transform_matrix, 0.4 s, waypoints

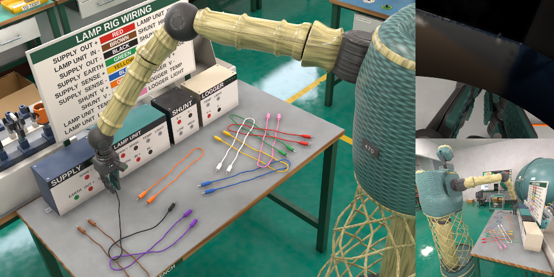R 757 -670 832, 1 -6 -100, -95 -30 1, 13. Base. Camera 936 714 2064, -30 -72 -62, -89 44 -8
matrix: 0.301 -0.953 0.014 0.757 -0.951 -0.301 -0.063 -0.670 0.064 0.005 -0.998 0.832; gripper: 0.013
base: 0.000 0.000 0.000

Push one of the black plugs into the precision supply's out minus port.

matrix: 0.293 -0.956 0.017 0.761 -0.954 -0.293 -0.070 -0.684 0.072 0.005 -0.997 0.832; gripper: 0.000
base: 0.000 0.000 0.001
